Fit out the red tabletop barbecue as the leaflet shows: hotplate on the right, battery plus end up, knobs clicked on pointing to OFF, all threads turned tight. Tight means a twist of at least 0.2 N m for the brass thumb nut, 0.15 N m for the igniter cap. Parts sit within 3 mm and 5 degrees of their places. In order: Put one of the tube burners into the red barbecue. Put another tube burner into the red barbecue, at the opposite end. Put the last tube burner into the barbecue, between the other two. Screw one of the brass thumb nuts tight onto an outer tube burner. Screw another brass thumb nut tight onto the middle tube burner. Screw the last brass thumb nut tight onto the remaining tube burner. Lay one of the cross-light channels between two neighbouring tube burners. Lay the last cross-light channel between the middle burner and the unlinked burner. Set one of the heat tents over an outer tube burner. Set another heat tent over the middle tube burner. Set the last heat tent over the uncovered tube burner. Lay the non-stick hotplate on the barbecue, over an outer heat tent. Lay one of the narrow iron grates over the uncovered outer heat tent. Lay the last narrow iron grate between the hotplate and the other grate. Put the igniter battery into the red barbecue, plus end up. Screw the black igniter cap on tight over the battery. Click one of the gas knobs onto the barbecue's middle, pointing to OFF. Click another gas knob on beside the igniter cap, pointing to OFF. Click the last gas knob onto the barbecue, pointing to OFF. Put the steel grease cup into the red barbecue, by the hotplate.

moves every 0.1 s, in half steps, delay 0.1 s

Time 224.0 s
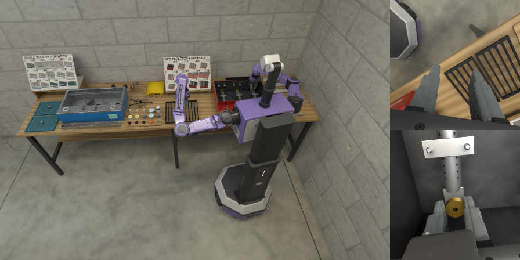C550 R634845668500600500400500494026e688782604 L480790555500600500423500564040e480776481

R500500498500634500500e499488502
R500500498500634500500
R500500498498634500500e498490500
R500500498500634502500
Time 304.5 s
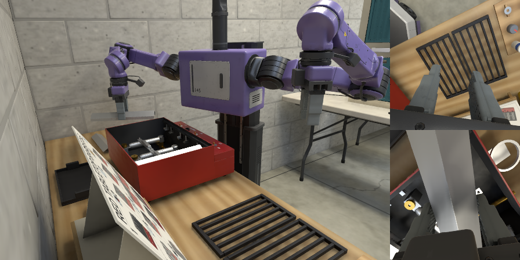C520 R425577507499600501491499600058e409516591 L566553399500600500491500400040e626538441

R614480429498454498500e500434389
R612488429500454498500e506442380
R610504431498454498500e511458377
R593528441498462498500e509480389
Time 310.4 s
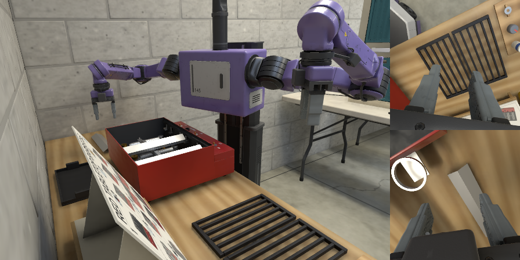C520 R392587542501600499404500474066e427547617 L566553399500600500491500400040e626538441

R441564573502460502500
R454590559502468500500
R471602539502478500500
R483594521
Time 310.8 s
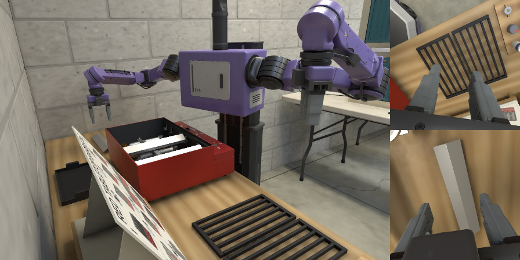C520 R381596555500600500413500451066e432554620 L566553399500600500491500400040e626538441

R494568509e513526499
R499544504e511520498
hold
R500508500
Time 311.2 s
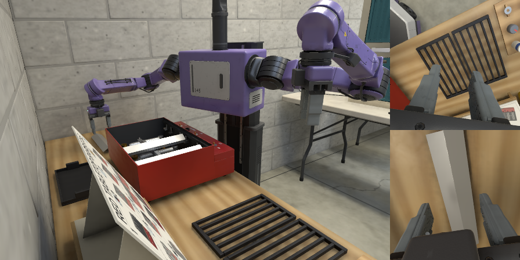C520 R379610558500600500415500447066e435558620 L566553399500600500491500400040e626538441

hold
hold
hold
R496490507
R490486516
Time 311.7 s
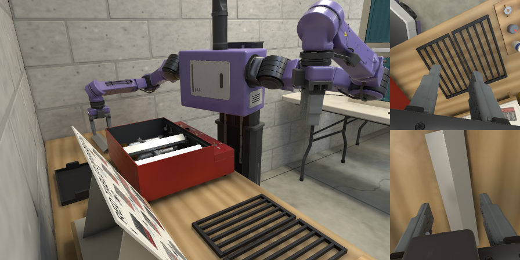C520 R379611558500600500415500447066e435559620 L566553399500600500491500400040e626538441

R479504530
R472536541
R476568534e513528497
R485584519e512532492
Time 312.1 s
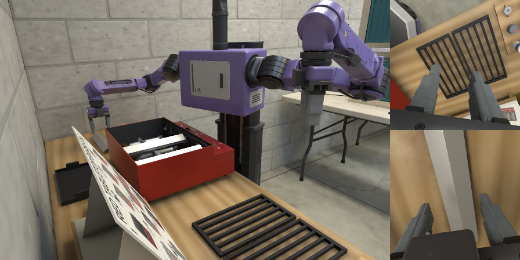C520 R376611562500600500415500447066e436559620 L566553398500600500491500400040e626538441

R497576505
R500560500
R502540498
R500528500
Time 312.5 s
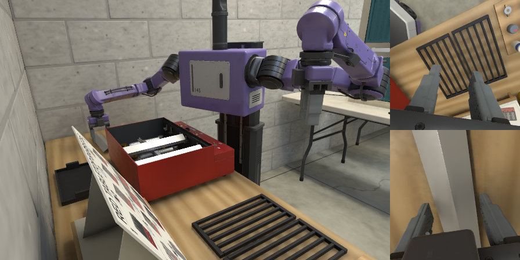C520 R375624564500600500416500447066e437564619 L566553399500600500491500400040e626538441

hold
R498506500
hold
hold
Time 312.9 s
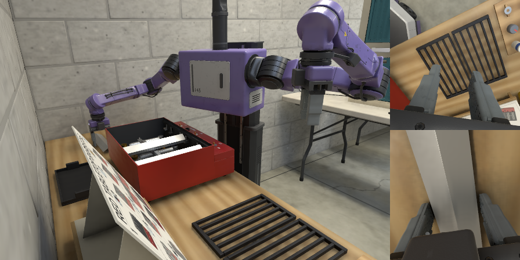C520 R375628564500600500415500447066e438564619 L566553399500600500491500400040e626538441

hold
R500500500500500500486
hold
hold
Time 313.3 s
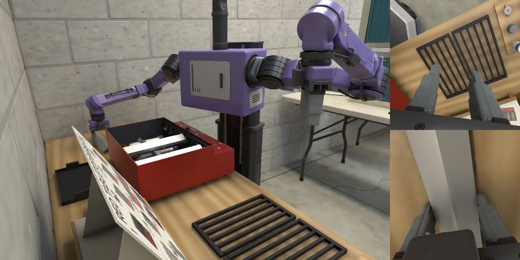C520 R375628564500600500415500447058e437564619 L566553399500600500491500400040e626538441

hold
R500492500
R500476500e502500502
R500446500e501490506
R502412500e498480510
R502384498e490466510
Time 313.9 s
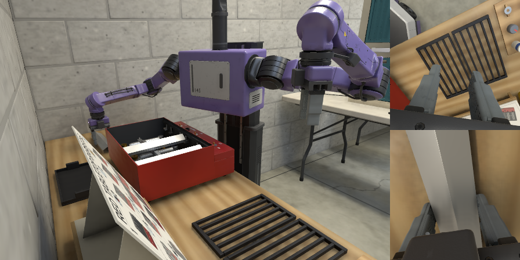C520 R374625564500600500415500447058e438564619 L566553399500600500491500400040e626538441

R505370495e484460509
R512368484500504500500e478454505
R524374468500510498500e475452503
R540388450500520498500
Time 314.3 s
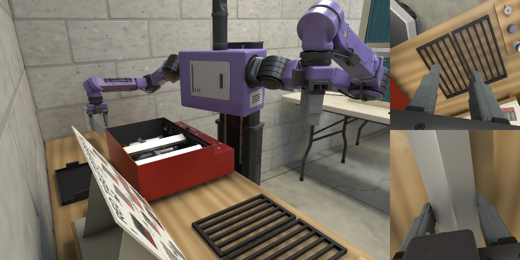C520 R375604563499600500415499447058e436558621 L566553399500600500491500400040e626538441

R557404431500528498500
R568426415500534498500
R577444403500536498500
R580456399500538498500
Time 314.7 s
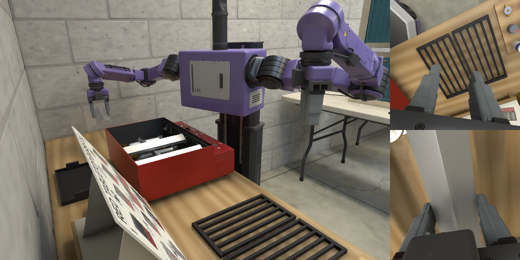C520 R384587553499600500408499460058e431550620 L566553399500600500491500400040e626538441

R583462398500538500500
R583464398500540500500
R585464396498540500500
R585464396498540498500
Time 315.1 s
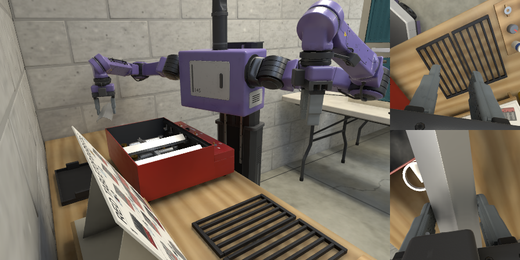C520 R397580536499600501402499482058e422540614 L566553399500600500491500400040e626538441

R585462396498540498500
R585462398498540498500
R588462401498540500500
R594462409498542500500
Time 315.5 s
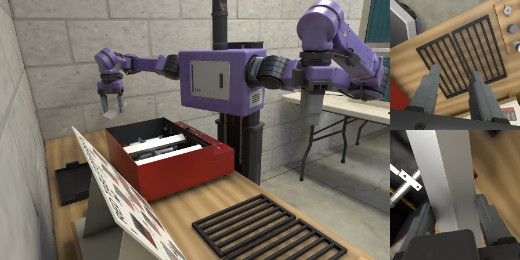C520 R412574518500600501400500507058e412529601 L566553399500600500491500400040e626538441

R604462419498542500500
R611460435498542498500
R620460449498542498500
R625460463500542498500e505428421
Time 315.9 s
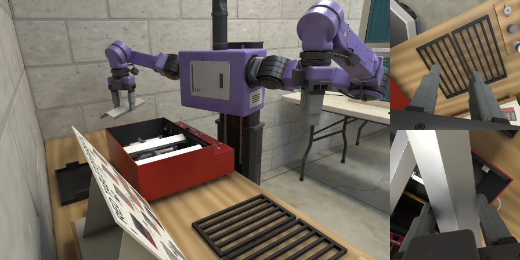C520 R429567504500600500405499531058e407516585 L566553398500600500491500400040e626538441

R629462474500542500500
R621476482500538500500
R604494486498532498500
R574514492498522498500
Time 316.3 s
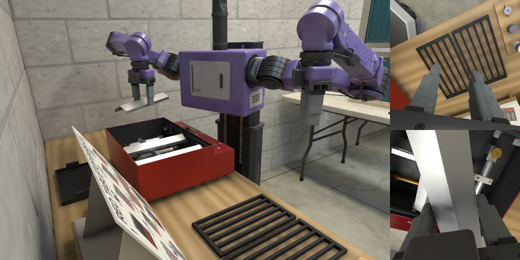C520 R450561498499600501416499554058e409503571 L566553398500600500491500400040e626538441

R540520495
R515518497
R502510500
hold
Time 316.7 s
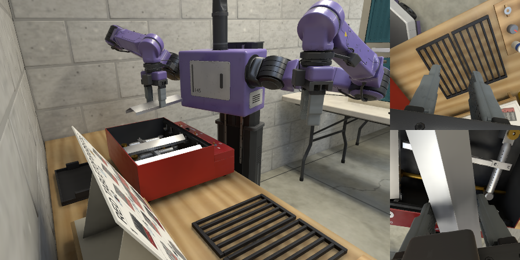C520 R459564497500600500421500561058e411498565 L566553398500600500491500400040e626538441

R500500500
hold
hold
hold
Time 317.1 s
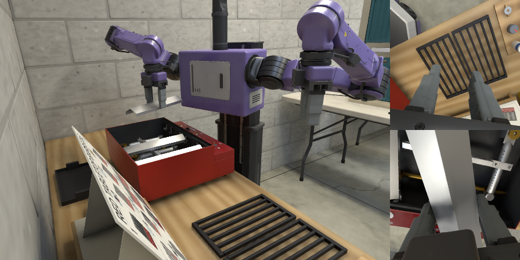C520 R459565497500600500421500561058e411499565 L566553399500600500491500400040e626538441

B500500499
B502500491
B504500476
L498500500 B507500458
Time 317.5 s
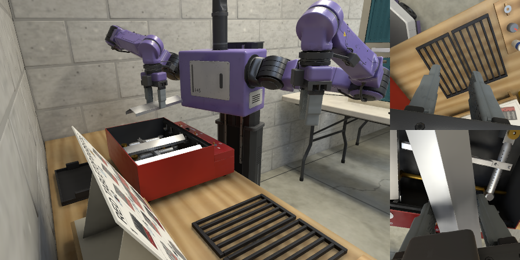C520 R459564498500600500422500562058e411499565 L564553398499600500490500401040e626538440

R496500501 L494500499 B510499443
B512499432
R497500503500502500500 L494500501 B513499426
B513499427
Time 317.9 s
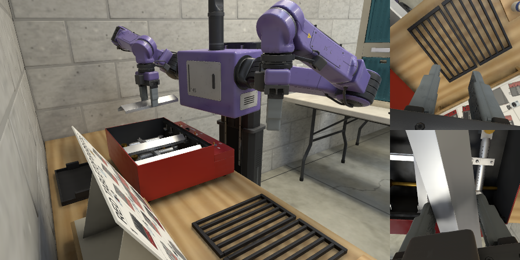C520 R450565507500600500433500574058e414499580 L538553392499600500474500403040e608538425

B513499431
B511499441
B508500455
L504498499 B505500473
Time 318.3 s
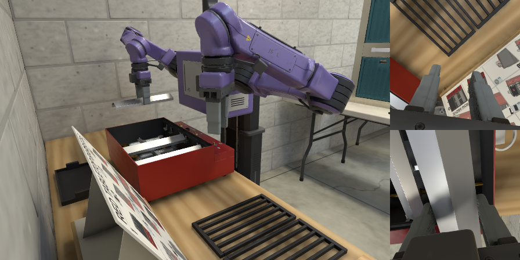C520 R442565520500600500448500586058e421499599 L507553390500600500457500410040e582538409

R502496498 L506498499
R503496497500498500500 L509500498
L504500499
L502500500
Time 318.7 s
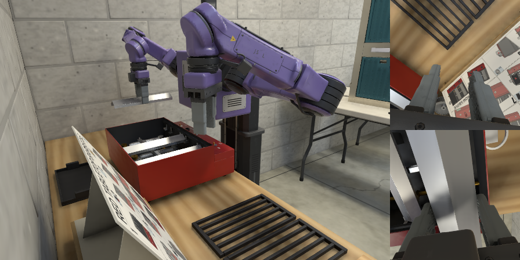C520 R442564522500600500451500587058e423499603 L503553390500600500454500411040e575538406

hold
hold
hold
hold
R498488498
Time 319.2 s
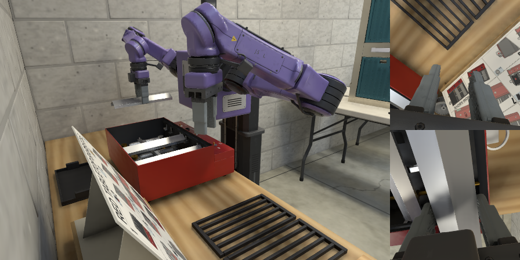C520 R441564522500600500450500587058e423499603 L503553390500600500454500411040e575538406

R495488497
R487526493
R482576490e474532480
R480606487e465544472
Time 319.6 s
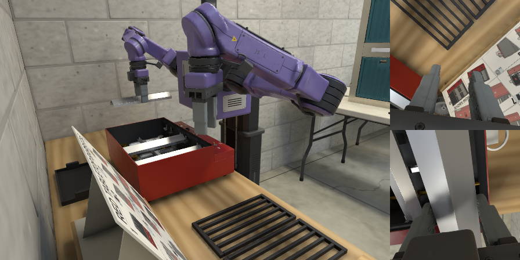C520 R441564521500600500450500587058e423498602 L503553390500600500454500411040e575538406

R484604490e469544475
R491578494e479534483
R498550500
R502522500
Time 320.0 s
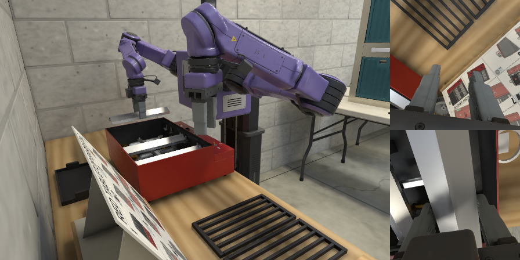C520 R438581519501600500450500587058e417505598 L503553390500600500454500411040e575538406

R502508500500500502500
hold
hold
R500498500
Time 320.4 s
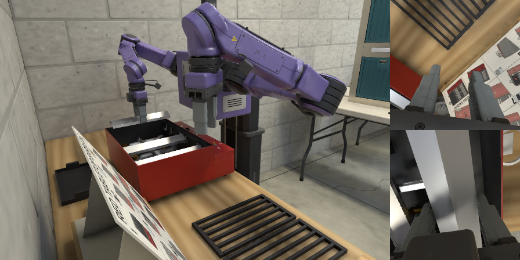C520 R438585519500600500450500587058e417507597 L503553390500600500454500411040e575538406

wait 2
R500514500
R500530502
R500546502
R500552502e486528491
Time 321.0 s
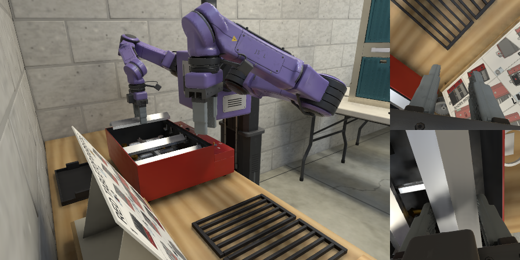C520 R438587519500600500450500587058e416507596 L503553390500600500454500411040e575538406

R500548500
R500544500
R500538500
R502536500
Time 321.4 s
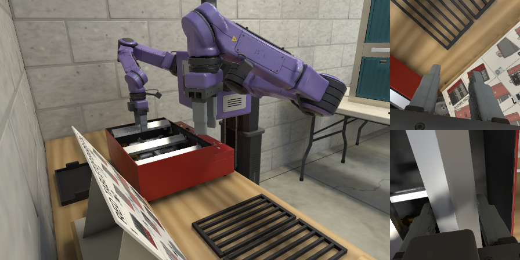C520 R438595519500600500450500587058e414512594 L503553390500600500454500411040e575538406

R500530500
R500524500
hold
R502504500
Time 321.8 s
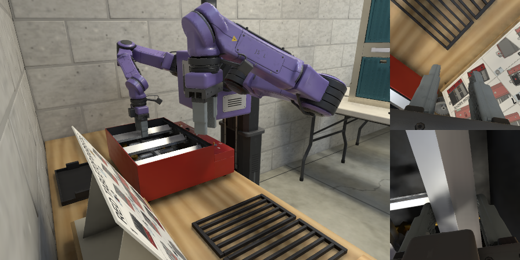C520 R438601519500600500450500587058e413514593 L503553390500600500454500411040e575538406

hold
hold
R500500500500500500510 L486502509500496500500
R500498500500500500508 L465504519500490500500
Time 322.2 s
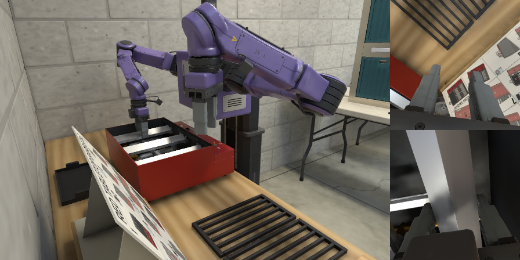C520 R438602519500600500450500587058e413514592 L503553390500600500454500411040e575538406

R498484500 L432508536500480500500
R496464499e505490515 L405510550500472500500
R482430496 L388512561500466500500
R467408491 L378512567500464500500
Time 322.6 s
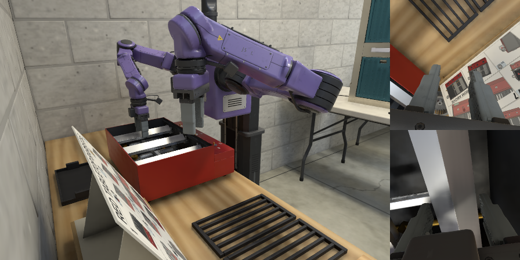C520 R438600519500600500450500587066e413513593 L494554395500600500463500407040e570534403

R435406479 L378514569500462502500
R411424470500498500500e509482506 L376514568500462502500e395442483
R386450462e498500489 L376516566500462502500e390450489
R374472459e491510477 L374516568502464502500
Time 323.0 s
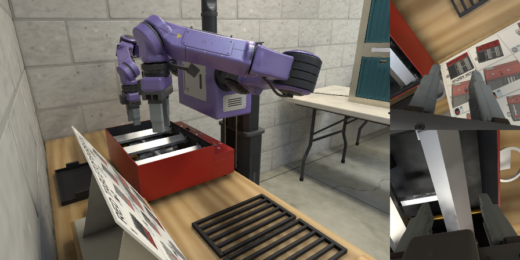C520 R429584516500600500450500587066e416508596 L473556406501600500484500401040e553522399

R368484458e487510466 L374514568502464502500
R368488458e485514456 L374514568501464504500
R370488458500498502500e485516449 L376514568499462504500
R370488458e487516442 L376514568500462502500
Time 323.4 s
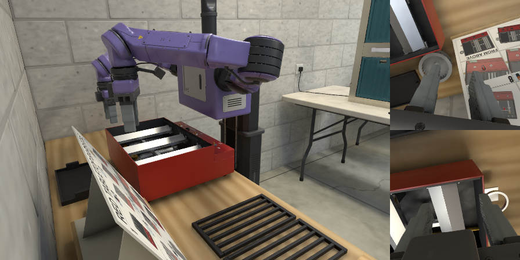C520 R407580509501600500449500586066e414510591 L452559418501600500506500400040e532514399

R368488458500498502500e488516434 L376514568500462502500
R372492459e490522428 L376516568502462502500
R388506462e491528430 L376518568502462502500
R412520470e493532441 L378524567502464502500
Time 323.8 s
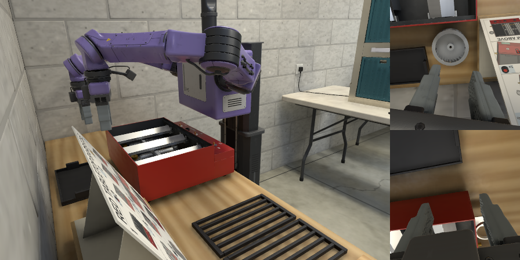C520 R384578502501600500448500586066e412513580 L430561429501600499528499404040e510509407

R445530481 L390546561500468502500
R473528492 L404570554499472504500
R492518498 L434588538499480504500e438542539
L460590522501488504500e461548518
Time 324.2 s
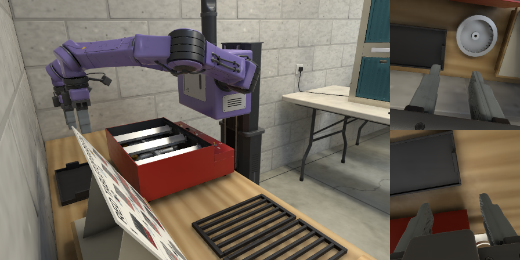C520 R372582498501600500448500586066e411517571 L411569440501600500547499412040e491510419

L484574509502494502500
L496550501
hold
hold
